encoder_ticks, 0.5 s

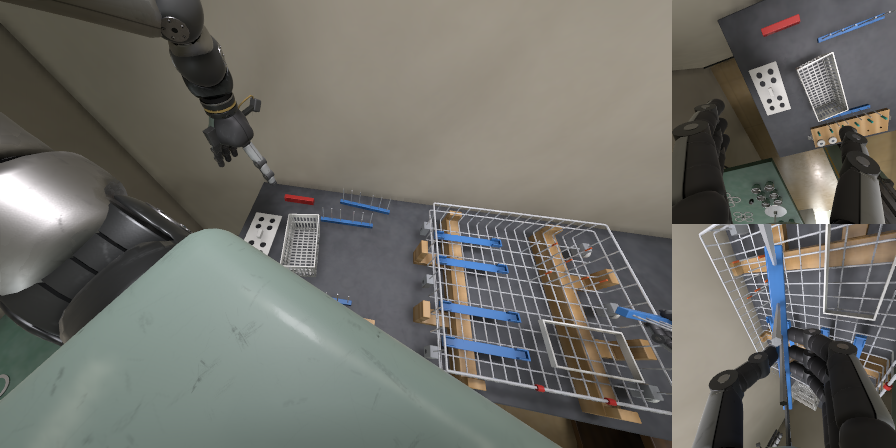R joints 97 98 -97 109 -55 20 -94, 491 -445 289, 46 45 -76, -78 -21 -59, 9, tips 0 -15 144, 23 12 146, 0 12 146, -23 12 147. L joints 6 130 -12 131 -59 26 -138, 345 442 336, 0 0 -100, 0 -100 0, 126, tips 0 76 145, 23 -74 147, 0 -74 147, -23 -74 147. Torso joints 850. Base. Camera 114 38 732, 45 28 -85, 54 -84 0
3148,3162,950,3287,1420,2279,981,9,0,-15,144,23,12,146,0,12,146,-23,12,147,2122,3525,1907,3537,1373,2349,472,126,0,76,145,23,-74,147,0,-74,147,-23,-74,147,850,0,0,2048

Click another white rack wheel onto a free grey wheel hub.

3148,3166,950,3290,1422,2281,980,0,0,-3,140,23,5,143,0,6,144,-23,5,145,2127,3525,1904,3541,1373,2349,473,126,0,76,145,23,-74,147,0,-74,147,-23,-74,147,850,-81,-48,2047
